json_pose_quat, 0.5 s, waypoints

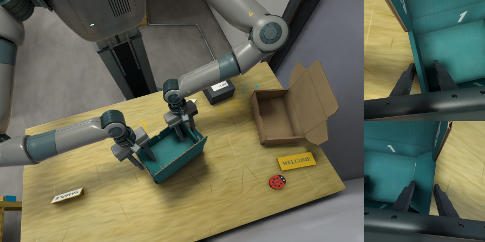R 531 -116 51, 33 8 -94, 17 -99 -3, 50. L 496 90 18, 34 2 -94, 8 -100 0, 50. Base. Camera 769 -34 836, -39 15 -91, 45 89 -5
{"right": {"position": [0.531, -0.116, 0.051], "rotation": [0.028, -0.982, -0.082, -0.169], "gripper": 0.050}, "left": {"position": [0.496, 0.090, 0.018], "rotation": [0.005, -0.984, -0.040, -0.174], "gripper": 0.050}, "base": [0.000, 0.000, 0.000]}

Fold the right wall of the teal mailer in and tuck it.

{"right": {"position": [0.527, -0.128, 0.037], "rotation": [-0.016, -0.972, -0.071, -0.225]}, "left": {"position": [0.495, 0.088, 0.108], "rotation": [0.018, -0.985, -0.037, -0.170]}}
